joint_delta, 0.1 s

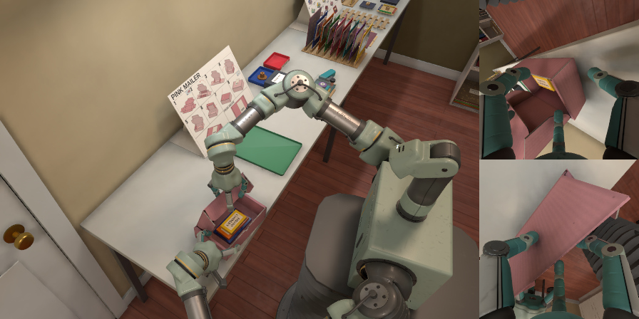R joints 114 13 -116 86 -84 89 40, 500 -37 157, -11 1 -99, -99 7 11, 59, tips 0 -45 146, 27 21 146, -29 17 145. L joints 58 43 -57 100 -105 88 106, 483 102 76, -7 -68 -73, 7 73 -68, 101, tips 0 58 146, 50 -29 146, -51 -31 147. Torso joints 266. Base. Camera 228 570 1105, 24 -62 -75, -93 -36 0

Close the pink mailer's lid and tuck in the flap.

R498498500498503504491501t500504500i505497500m497501501 L507497494495493505499506t500500500i500500500m493495499 B500500500
